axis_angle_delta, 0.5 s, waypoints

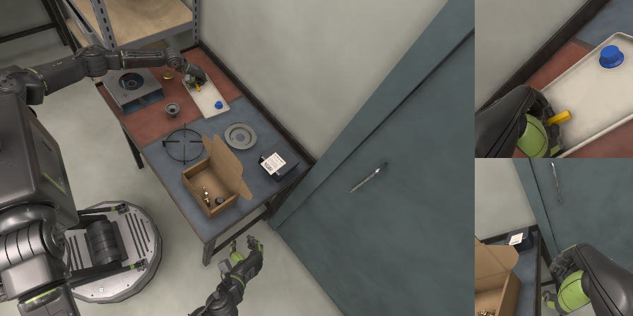R 492 -371 140, 19 75 -63, 97 -25 0, 34, tips 15 23 124, 21 71 125, 4 71 125, -12 72 122, -28 74 109. L 664 376 0, -3 0 -100, -100 -5 3, 3, tips 17 -33 105, 18 -60 107, 6 -43 72, -10 -40 64, -21 -39 58. Base. Camera 298 -475 997, 32 38 -87, 88 -46 13

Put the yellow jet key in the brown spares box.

right position: 0.0 0.0 0.0; gripper: 3.3; thumb: 0.0 0.0 0.0; index: 0.0 0.0 0.0; middle: 0.0 0.0 0.0; ring: 0.0 0.0 0.0; little: 0.0 0.0 0.0
left position: -0.1 -0.1 1.3; rotation: 0.23 -0.97 -0.09 0.2; gripper: 0.0; thumb: 0.1 -0.6 -0.2; index: 0.1 0.6 -0.2; middle: 0.0 0.0 -0.5; ring: 0.0 0.0 -0.5; little: 0.0 0.0 -0.4
base: 0.0 0.0 0.0
